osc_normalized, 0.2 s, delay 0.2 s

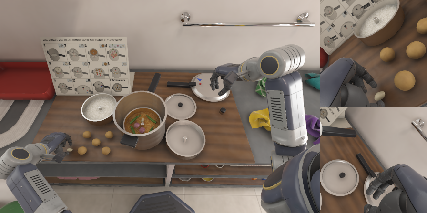R 458 -284 254, 0 0 -100, 97 26 0, 15, tips 15 31 125, 24 62 125, 6 62 126, -10 41 66, -21 39 60. L 406 349 34, 3 0 -100, -98 17 -3, 15, tips 15 -26 124, 15 -67 125, 6 -43 74, -10 -40 66, -21 -39 60. Base. Head -9 54. Camera 105 -11 693, 57 -9 -82, -15 -99 0

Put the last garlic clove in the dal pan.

[0.000, 0.000, 0.000, 0.000, 0.000, 0.000, 0.68, 0.000, 0.000, 0.000, 0.000, 0.000, 0.000, 0.000, 0.000, 0.000, 0.000, 0.000, 0.000, 0.000, 0.000, 0.000, 0.000, 0.000, 0.000, 0.000, 0.000, 0.000, 0.72, -0.001, -0.019, 0.000, 0.000, 0.013, 0.000, 0.000, 0.000, 0.000, 0.000, 0.000, 0.000, 0.000, 0.000, 0.000, 0.000, 0.000, 0.000, 0.000, 0.000]
